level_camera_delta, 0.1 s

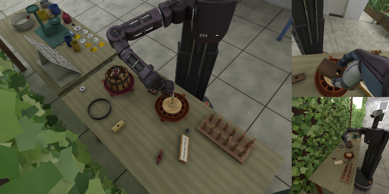R 43 825 591, -21 93 31, 98 18 12, 31, tips 13 17 105, 20 60 106, 6 60 105, -9 36 47, -18 35 43. Base. Camera 1082, -5 83 55, 100 7 0

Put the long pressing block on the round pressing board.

R525489500500460500486t502519496i499490498m500490497r500500500l500499500 B500500500
